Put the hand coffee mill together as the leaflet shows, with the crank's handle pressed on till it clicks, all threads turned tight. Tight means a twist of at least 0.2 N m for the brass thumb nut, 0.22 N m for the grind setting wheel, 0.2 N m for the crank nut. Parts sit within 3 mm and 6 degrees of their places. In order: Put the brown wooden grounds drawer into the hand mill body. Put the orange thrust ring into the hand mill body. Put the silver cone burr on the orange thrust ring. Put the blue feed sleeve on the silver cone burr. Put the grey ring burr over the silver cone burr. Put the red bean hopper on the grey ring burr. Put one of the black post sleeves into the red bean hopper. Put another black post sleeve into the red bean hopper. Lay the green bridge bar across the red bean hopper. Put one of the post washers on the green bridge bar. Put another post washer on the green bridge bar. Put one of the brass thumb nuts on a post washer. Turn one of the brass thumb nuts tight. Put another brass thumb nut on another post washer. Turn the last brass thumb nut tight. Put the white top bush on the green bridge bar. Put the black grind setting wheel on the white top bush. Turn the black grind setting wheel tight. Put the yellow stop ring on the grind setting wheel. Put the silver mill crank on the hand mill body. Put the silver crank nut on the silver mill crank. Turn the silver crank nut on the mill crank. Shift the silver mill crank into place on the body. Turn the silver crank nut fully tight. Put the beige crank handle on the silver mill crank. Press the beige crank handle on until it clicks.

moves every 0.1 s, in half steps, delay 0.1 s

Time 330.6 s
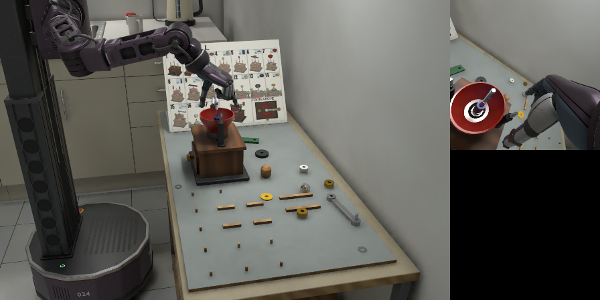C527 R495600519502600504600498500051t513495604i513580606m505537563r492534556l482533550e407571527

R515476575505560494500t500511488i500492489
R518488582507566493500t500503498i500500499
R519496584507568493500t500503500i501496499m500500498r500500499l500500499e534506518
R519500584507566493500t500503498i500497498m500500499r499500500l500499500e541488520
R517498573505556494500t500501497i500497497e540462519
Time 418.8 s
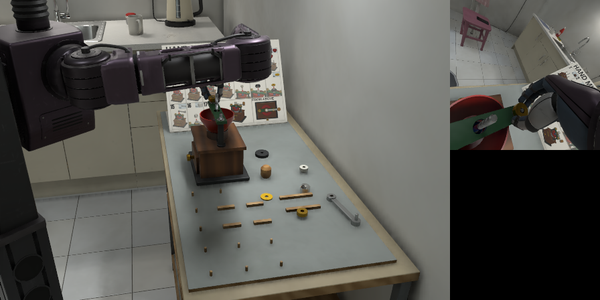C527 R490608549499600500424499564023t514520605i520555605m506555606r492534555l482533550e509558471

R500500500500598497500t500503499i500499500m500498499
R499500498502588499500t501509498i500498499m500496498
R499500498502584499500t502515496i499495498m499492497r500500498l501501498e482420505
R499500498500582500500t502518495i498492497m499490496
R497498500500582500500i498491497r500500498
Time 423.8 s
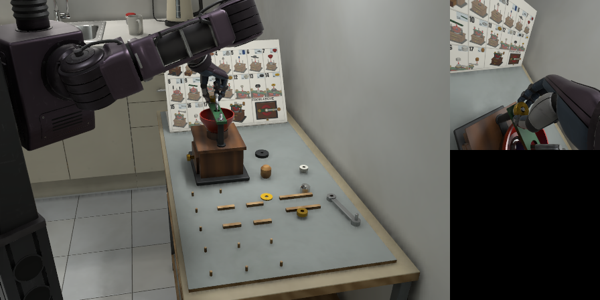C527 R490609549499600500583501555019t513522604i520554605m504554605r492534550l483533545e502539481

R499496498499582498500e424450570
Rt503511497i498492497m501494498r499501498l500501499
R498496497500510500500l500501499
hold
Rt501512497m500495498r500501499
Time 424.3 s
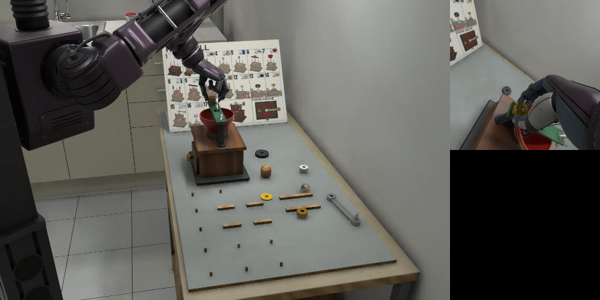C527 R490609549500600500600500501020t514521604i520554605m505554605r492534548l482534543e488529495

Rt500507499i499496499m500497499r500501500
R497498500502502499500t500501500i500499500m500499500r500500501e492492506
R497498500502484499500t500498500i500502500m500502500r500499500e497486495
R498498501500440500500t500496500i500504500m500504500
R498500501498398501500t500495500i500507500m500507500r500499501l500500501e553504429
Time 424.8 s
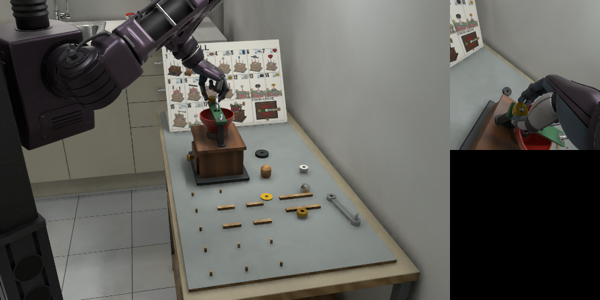C527 R490609549500600500600500507023t514520605i520556605m505556606r492534548l482534543e487527495

R497500500498378501500t499497500m500506500r500499502l500499503e582536401
R496500498500374500500t499499500r500500505l501498503
R497500500501374502500m500501500l500499504e564542399
R496498501501382502500t499501500r500500502e545536418
R496500501501400502500r500500502l500500503
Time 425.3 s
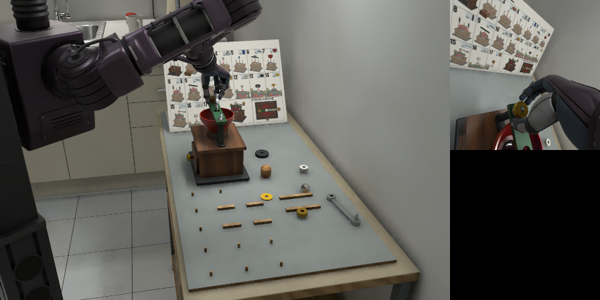C527 R490609549500600499548501587033t513516605i520562606m506562606r492534552l482533547e502533476

R498498501501414502500
R498500501501422502500r500500502
R498498504503424500500r500500502l500500501e518542480
R497500502502426499500e528582481
R497500500500424500500t500503500i500497500m500497500e527602486
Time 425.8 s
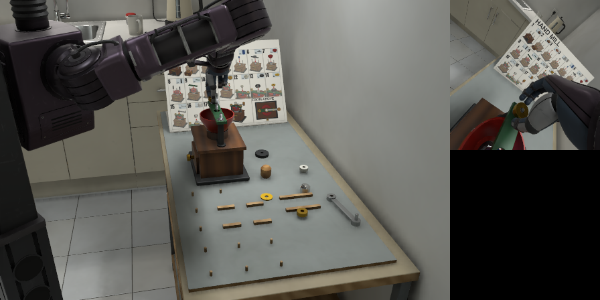C527 R490608549500600500482500598032t513517605i520562606m506562606r492533555l482533550e507538467

R496498498500414500500t500506500i500494500m500494500
R494498499501400502500i500494500
R494498502503414500500t500505500i500494500m500494500
R494498502501448502500t499500500i500494500m500494500
R497500502499508498500i500494500m500494500
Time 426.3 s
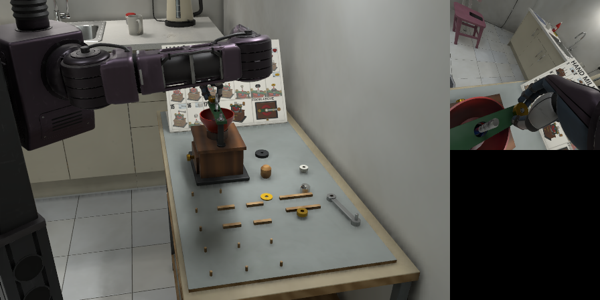C527 R490608549499600500424499565022t514520605i520555606m506555606r492533555l482533550e510558470

R498502501498564497500t499507498i499498499m500498499
R500500500499596496500t500515496i499497498m500497497r500501498l501500499e505438458
R502500499502598499500t501521494i498494497m499494496r500500497l501500498e495416472
R500498500502588499500i499492497m499491496e487418492
R497500500500586500500t502517495r500500498l501500498e492458499
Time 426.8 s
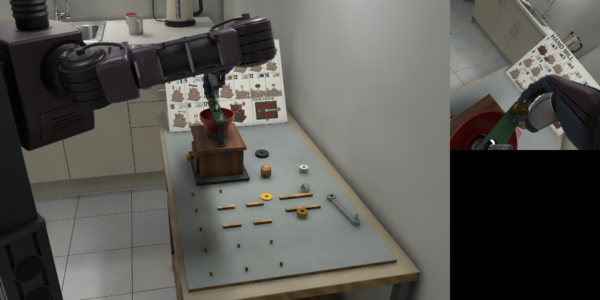C527 R490609549500600500469501595020t513522604i520554605m505555605r492534553l482533548e510549466

R497500500500588500500r500500498l501500498e501506502
R500498500503594500500r500500498
R500498500502604499500m500490496r500500498l500500498
R498498501502618499500e481496564
R498498501499626498500i498491497r500500498l500500498e461462591
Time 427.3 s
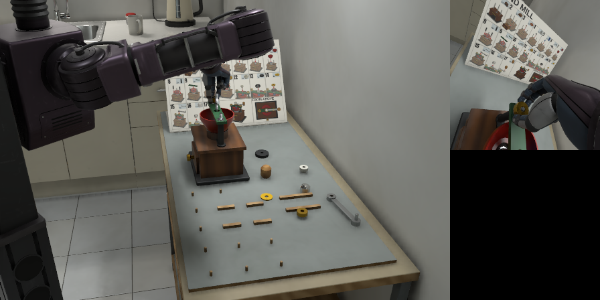C527 R490609549500600500544501590019t514523604i521554605m505555605r492534550l483533546e509546468

R497498500499626498500e435428606
R499498498499624498500e411410613
R499496498500620497500r500501499l500501499e398418605
R499496498500586497500e422448574
R499496498500542497500
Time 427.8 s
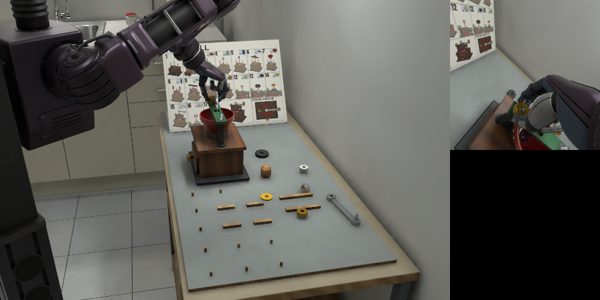C527 R490609549500600500599500511019t514522604i521554605m506555605r492534548l482533544e492531491

hold
Rt503517495i498491498r499501499l500501499
hold
R497496500500500500500t501511498i499495499m499495498
R497498500500502500500t499502500i500499500m500499500r501499501l500499501
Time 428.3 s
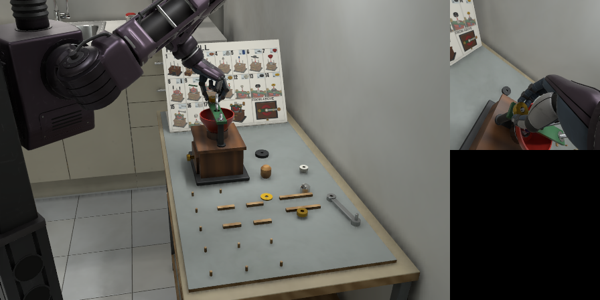C527 R490609549500600500600500501020t515522605i520554606m506555605r491535547l482535543e487529496

R497498500500488500500t499498500i500502499m500502500
R497498500500444500500t500497500i500504500m501504500
R497498500501402502500t500495499i500506499m500507499r500500501l500500501
R496500498501380502500t499496500i500506500r499500503l500500502e571520406
R496500498501374502500t499498500i500504500m499503500r499499503e576538396
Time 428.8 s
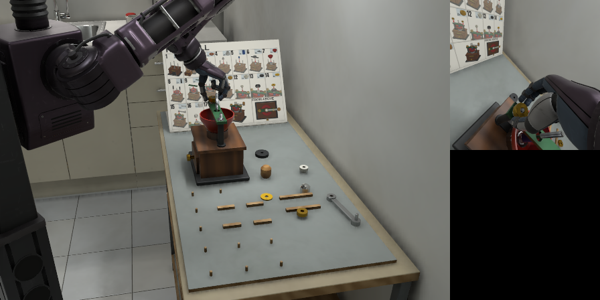C527 R490608549500600500586500550032t514516604i520560605m506561605r492534549l482534545e495529485

R497502500500374500500t499500500r500500505e567546400
R498500501500380500500t499501500r500500504l501499504e549538412
R496500501500398500500
R496498501501414502500
R497498502501424502500r500500501
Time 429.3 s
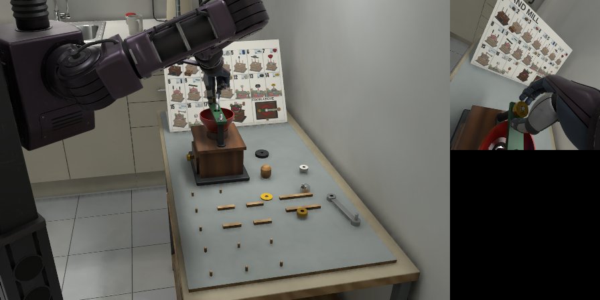C527 R490609549500600499520501598033t513516605i520561605m505562605r492534555l482533549e505536470

R498498504501426502500l500500501e518540477
R497498502503426500500e528582478
R497500500501424502500t500502500i500499500m500499500e529608482
R498500497500414500500t500506500i500495500m500495500
R494500499500400500500
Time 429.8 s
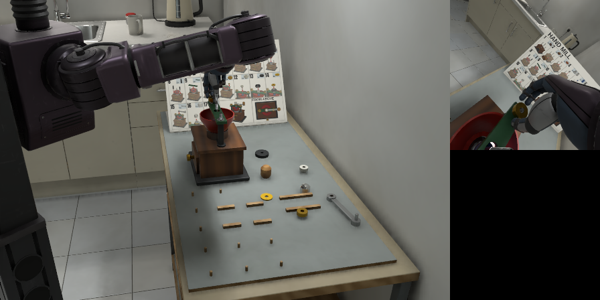C527 R490609549500600500460500592031t513517605i520561605m505561605r492534555l482532550e510547465

R493498500503410500500t500505500i500495500m500495500
R494498502503444500500t499500500i500495500m500495500
R496498501502500499500t499500499i500496500m500495500
R498500501498560497500i500495500m500495500
R500500500498596497500i499495500m500501500e505438458
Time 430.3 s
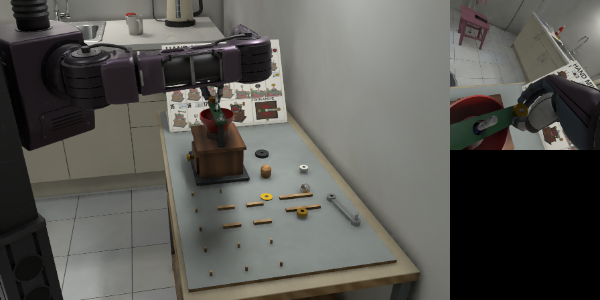C527 R490609549500600500427500568022t513519605i520554605m505554606r492534555l482532550e509559471

R499500498499598498500t501505500i499499500m500498499
R499500498502588499500t502511498i499496498m500495497r500500498l500501499e489418488
R500500500502582499500t503517496i498493497m500491496l500500498e482422505
R499500498500582500500t502517496i498491497m500490496r500500497l501500498
R499500498500582500500t502515496l501500498
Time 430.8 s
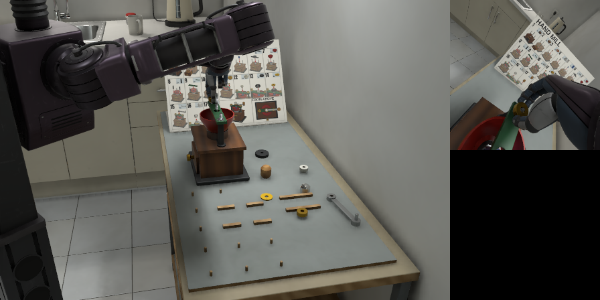C527 R490609549500600499500501600020t513522604i520553605m505554605r492534553l482533548e507540467

R500498500502590499500r500500498l501500498
R500498500502606499500r500500498l500500498e485498549
R499498498502620499500r500500498l500500498
R497498500500624500500e452466592
R497498500499626498500t500515496r500500498l500500498e424442609
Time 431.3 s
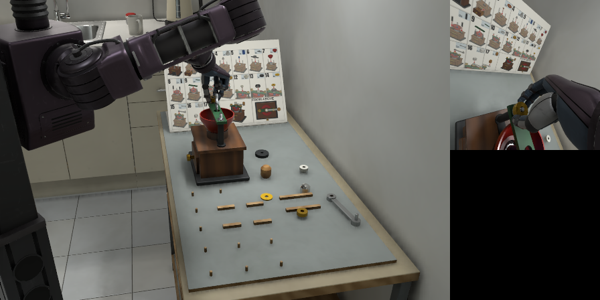C527 R490609549499600500576501565019t514522604i520554605m505554605r492533550l483533545e502538479

R497498500499624498500e411438606
R496496498500604497500e418458586
R496496498500562497500r500501499l500501499
hold
R496498498500504500500
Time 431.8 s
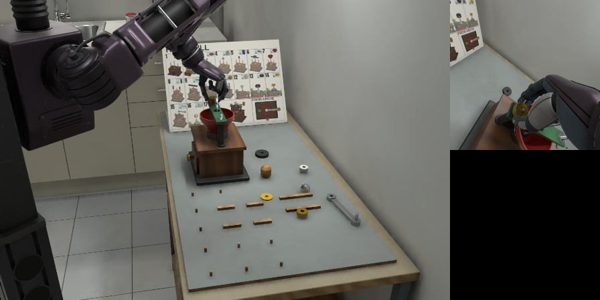C527 R490609549500600500600500502020t513521604i520553605m505554605r492534549l482533544e488529495

Rr499501499l500501499
Rt500513497i499492498m499492497
R497498500500502500500t500505499i500497499m500497499r500500499
Rt500499500i500501500m500501500r501499501l500499501
R497498500500466500500t500497500i499503500m500503500
R497498500500420500500t500496500i499505500m500505500e529484451
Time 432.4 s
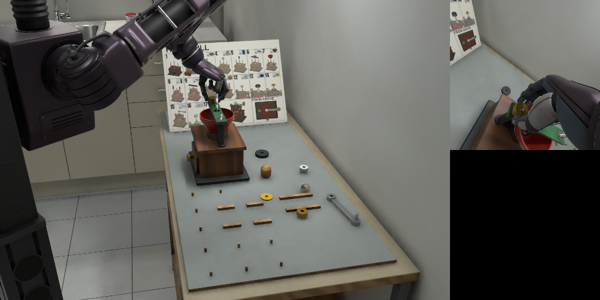C527 R490609549500600500600500500021t513520605i521554606m505555606r492534548l482534543e487529496

R497500500501386502500t500495500i499508500m500507500r500500503l500500501e556498420
R497500500500376503500t500498500i500505500l500500501e578534399
R497500500501374502500m500503500r499499503l501499504
R500500500500376500500r499500502e562548403
R497500500500390500500l500500502
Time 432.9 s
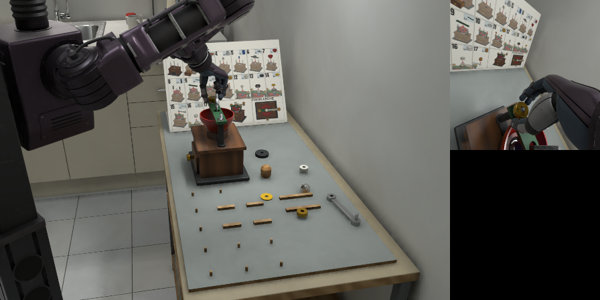C527 R490609549499600499567501575033t513516605i520562606m505562606r492534551l482533545e501532478

R496500501501406502500r500500502l500500502
R496498501501422502500
R497498502501426502500r500500502e512522479
R498498504502426499500l500500501e524562478
R497500502501426502500l500500501e530594479
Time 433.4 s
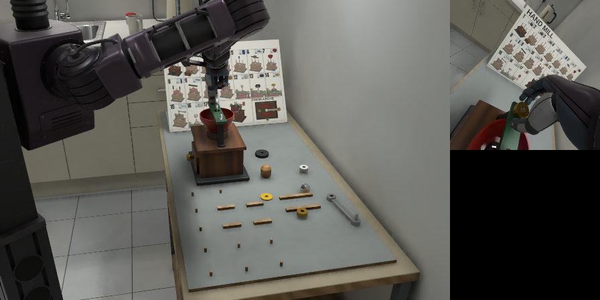C527 R489609549500600499496501600033t513516605i520562606m505562606r492533554l482533549e506536468

R497500500500422500500t500505500i500494500m500494500r500500501e523604491
R496500498500410500500
R496498498500400500500t499505500i500494500m500494500
R494498502501422502500t499505500i500494500m500494500
R494498502t499499500i500494500m500498500
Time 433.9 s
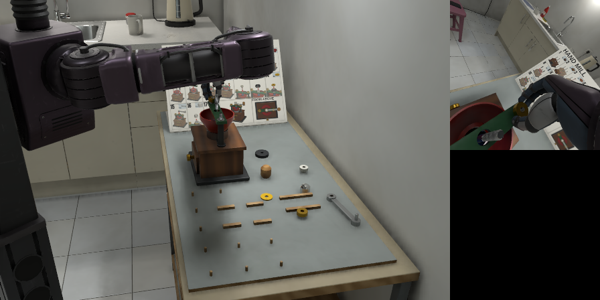C527 R490609549500600499434501575023t513520605i520556606m505557606r492533555l482533550e510557468

R497500500502526499500i500493499m500500499
R500500500499578496500t499508498i499497499m500497498e507454458
R500500500500600497500t501516496i499495498m500493497r500500498l500501498e503428459
R500500500502594499500t503520495i498493497m500491497l501500498
R500500500502586499500t503518495i498491497r500500497l501500498e485416496
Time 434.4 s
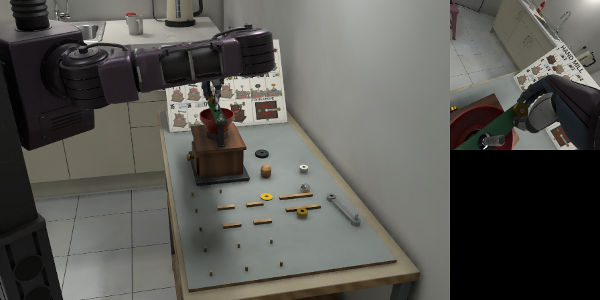C527 R490609549500600499459501591020t512521604i520553606m505554605r492533554l482533549e510549465

R499500498500582500500t503516496l501500498
R499500498500582500500t502512497i499493498m499493498r500500498e483450517
R500500500500582500500r500500498l500500498
R500498500500592500500t503513497m499492497r500500498l500500498
R500498500500608500500t504515496i498491497m500491496r500500498e483500556
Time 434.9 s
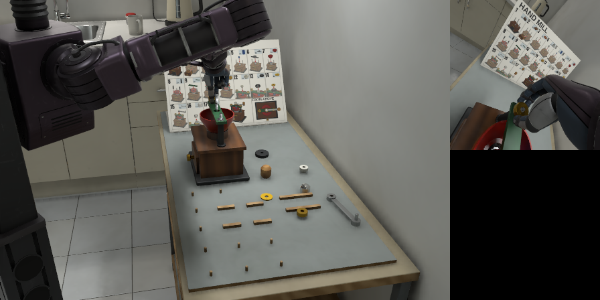C527 R490609549500600499518501598019t512522604i521553606m505555606r492533552l483533546e507539468

R500498500502622499500t504513497i498492498m500492497r500500498l500500498e469490578
R497500500500626497500t504511497r500501498l500501498e445462599
R499498498500626497500t504512497i498493498m500493498e420442609
R499498498499624498500t505514496i498492497m500492497r500501499e409442604
R498496497500596497500t507516496m500491497l500501499e426462576
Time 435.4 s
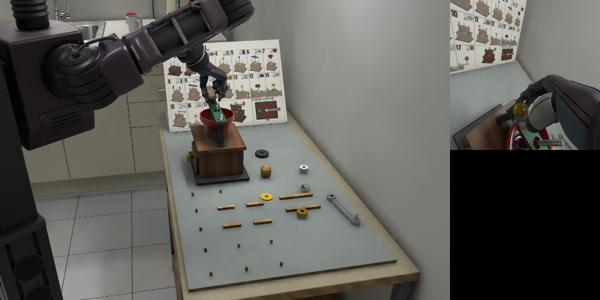C527 R490609549499600500590501543019t511522604i521553606m505555606r492534549l482534543e497533486

R498496497502552499500t509518495i497492497m499490496r500501499
hold
Rt506516495m499488495
Rr499501499
R498498497
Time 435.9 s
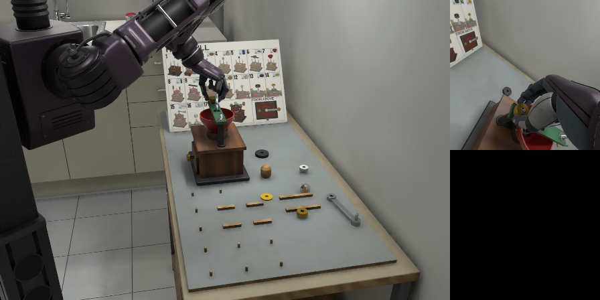C527 R490609550500600500600500501019t513522604i520552605m505555606r492535547l482535543e487528496

hold
hold
hold
R499498498500500500500
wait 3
R498500497500502500500t504516496i499493498m499491496
R497500495500496500500t502507498i499497499m500496498
R497500495498462501500t500499500i500501500m500501500
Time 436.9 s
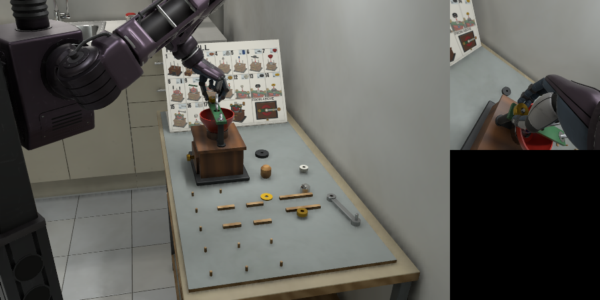C527 R490609549501600500600499500020t514521605i520552605m505555606r491536547l482535542e487529496

R498500497500420503500t500497500i500503500m500503500e532488448
R496500498500394503500t500496500i500504500m500504500e555502425
R496500498501394502500t499495500i500508500m500507500r500499502l500499501e572534414
R496500501501428502500t499497500i499508500m500505500r500499505l500498504
R498500501t499500500i500504500r500499504l500499503e529526465
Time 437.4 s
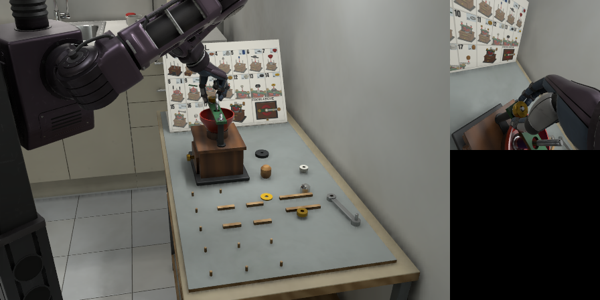C527 R490609549500600500577500563033t514516605i520561605m506562606r491535549l482534544e499531481

Rl501499505e509510489
Rr500498503
Ri500499500m500499500l501500503
Rt500505500i500495500m500494500r500500504l500500502
Ri500494500
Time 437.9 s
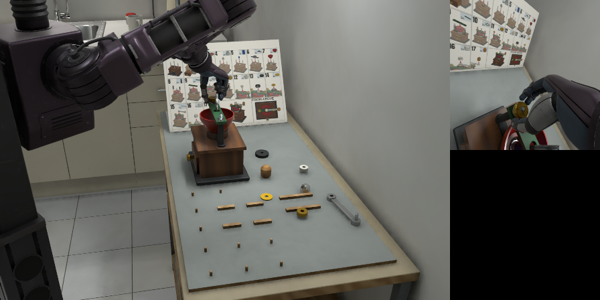C527 R490609549500600500575500566030t513518605i520561605m505561606r491533554l482533549e500533480

Rt500505500i500494500m500494500
Rt499500500i500494500m500494500
Ri500494500m500494500
Rt500507499i499497499m500497499
Rt502519495i499493497m499493496r500500498l500500498
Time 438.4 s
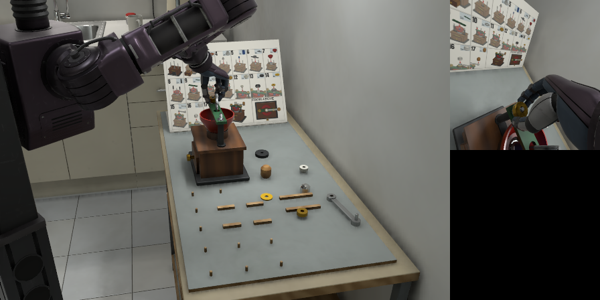C527 R490609549500600500575500566023t513519605i520554606m506554606r491534556l482533550e500533480

Rt503529490i498489496m499489494l501500498
R496498501500508497500t503529489i498487496m499488494r500500497
R497498502500524497500t503520493i498490497m500492496l501501498
R497498502500538500500t503518494r500500498
R498498501500544500500t505520493r500500498l500500498
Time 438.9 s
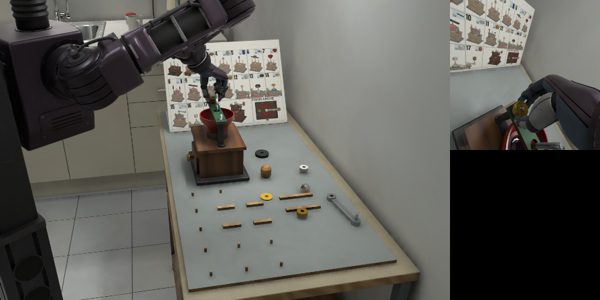C527 R490609549500600500581500559019t510523604i520555605m505554605r491534553l482533547e499533482

R498498501500544500500t506523492i498489496m500489496r500500498l500500498e475488534
R499498498499544498500t506520493i498491497m500490496r500500498e466476538
R499498498499544498500t507523492i498489496m499489495r500500498l500500498
R499498498500546500500t509525491i498488496m499487495r500501498l500501498e472490534
R498498497500546500500t510527490m499486494r500501498e467486533
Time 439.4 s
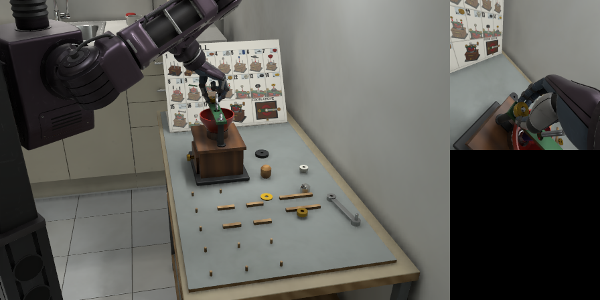C527 R490609549500600500597500523018t507523604i520553605m505555605r492534549l482534544e492530491

R498496497500546500500t512527490e461480535
R498496497499536498500r500501499l500501499
hold
R498498497500508500500t513526489i497488495r500501499
hold
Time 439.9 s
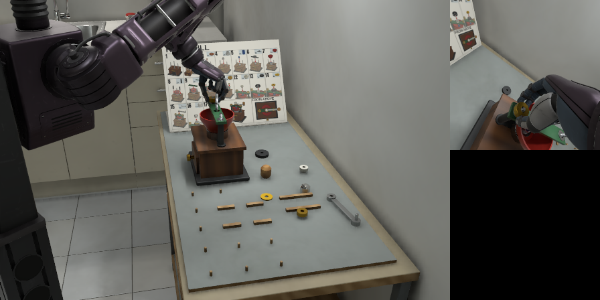C527 R490609549500600500600500500018t508523604i521553605m505555605r492535548l482535543e487528496

hold
Rt511520493i497491497m500489495
Rt504507499i499497499m500496499
Rt500499500i500501500m500501500
Rt500497500i500503500m499503500
Rt501495500i500505500m499505500
Rt503493500i499508500m500507500r500500503l500499503
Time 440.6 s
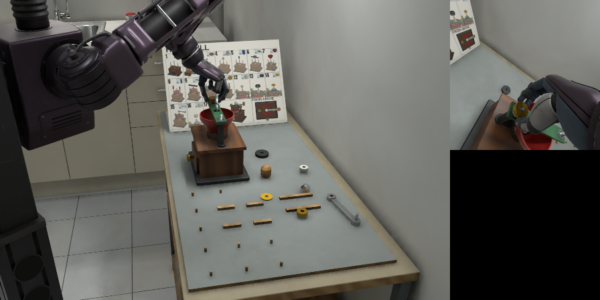C527 R490609549500600500600500499023t507521604i521556605m505557605r492536547l482535543e487528496

Rt504495500r500499503
R498500501i499504500m500502499r500499506l501498505
Rt502500500r500499504l500500503
Rt501501501r500499504l500500502
Rr500500502l500500501
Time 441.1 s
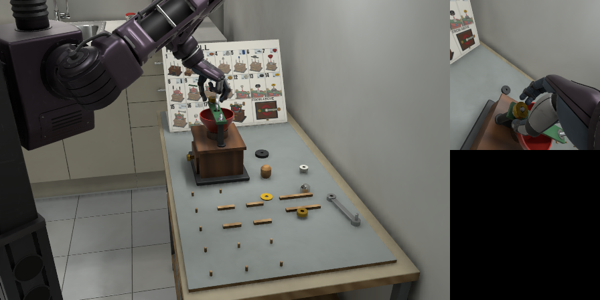C527 R490609549500600500600500499034t512516604i520563605m505563605r492534554l482534548e487528496

Rr500500502l500500501
Rt501500500l501499502
Rl500500501
R497484500l500500501e493486497
R497462500l500500501e489468488
R510440490t500499500i500501500m500502500e491454472
R534428472e505450448
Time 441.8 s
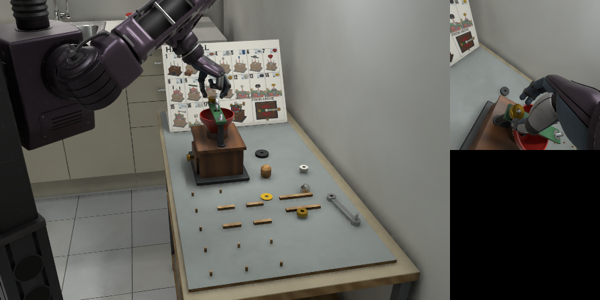C527 R490605549500600500600500499034t512516605i520563605m505563605r492534556l482533550e486526495

R561438451t500499500e519454429
R582464436e532470419
R592490426e541488418
R596498424499498498500e544502413
R593500420e542506410
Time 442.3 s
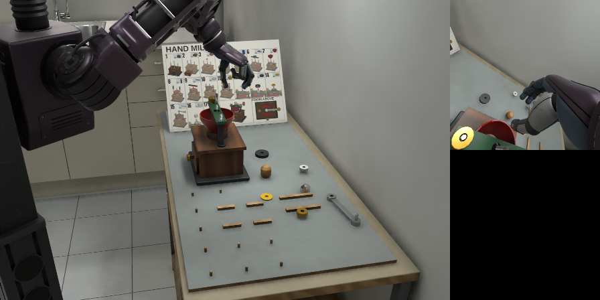C527 R508595536499600500600501499036t512515605i520564605m505564605r492534556l482533550e491517480

R589500414
R581498410500500500500
R572498404e538532386
R563498398e532542378
R556500391e521544373
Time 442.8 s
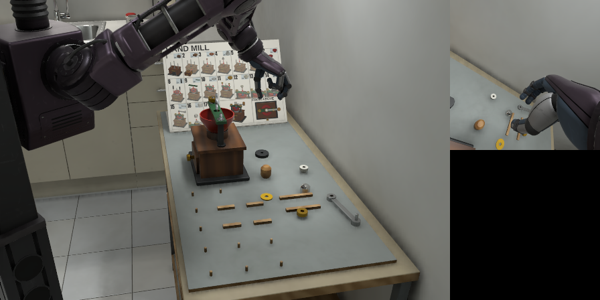C527 R528595515500600500600500500036t512515605i520564605m505564605r492534556l482533550e501521456

R548500386e511552368
R539498385e501560368
R535508386500498500500e494578373
R533524387e486596375
R529552402e485608398
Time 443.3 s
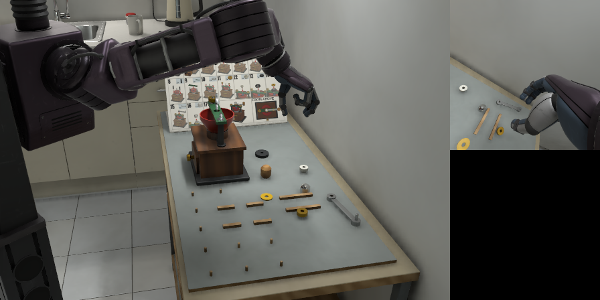C527 R540596488500600501600500501036t512515605i520564605m505564605r492534556l482533550e504534425

R521580425e486598431
R513602452e493576466
R506616477e501558487
R503622493e511546509
R500624500e516540523
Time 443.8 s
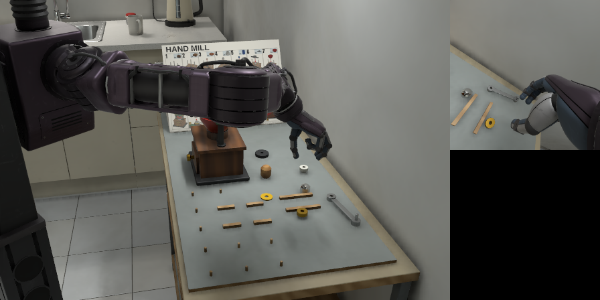C527 R545618473500600500600500501036t512515605i520564605m505564605r492534556l482533550e502555410

R498622501
R497618502
R497598502
R496572501e506534520
R497540500
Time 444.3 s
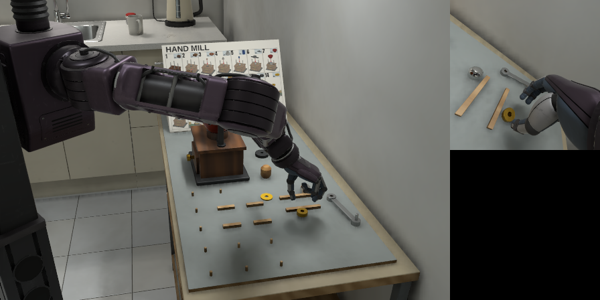C527 R545645473500600500600500501036t512515605i520564605m505564605r492534556l482533550e506563418

hold
R498502501
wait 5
R500498500
hold
hold
hold
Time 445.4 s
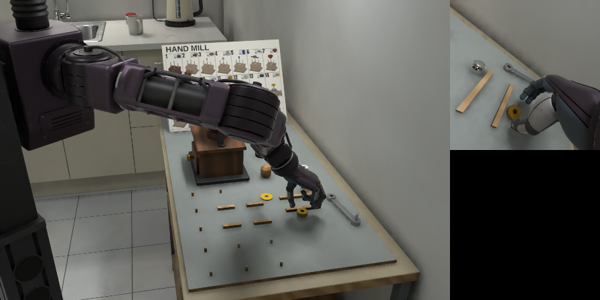C527 R545649473500600500600500501036t512515605i520564605m505564605r492534556l482533550e507566419

R501510502
R503522500
R501530502
R500528503
R498518501
hold
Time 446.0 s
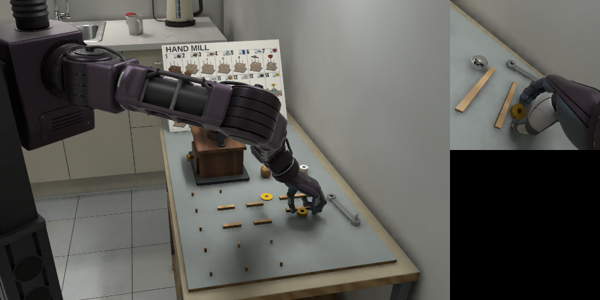C527 R546654473500600500600500501036t512515605i520564605m505564605r492534556l482533550e507569422

hold
Rt500505500i500496500m500496500
hold
Rt500505500i500495500m500496500
Rt500505500i500496500m500496500
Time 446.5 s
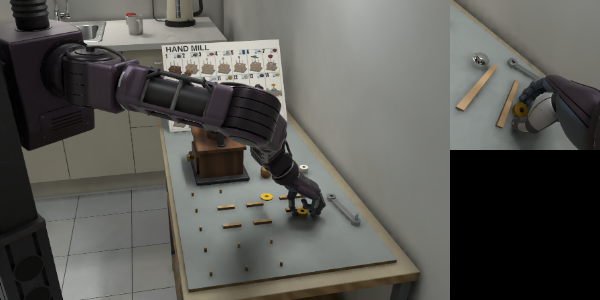C527 R546654473500600500600500501029t512519605i520560605m505561605r492534556l482533550e507569422

Ri500496500m500496500
Rt500504500i500496500m501496500
Rt500499500i500501500m501496500
Rt500499500m500496501
Rt501504499i499498500m499500500
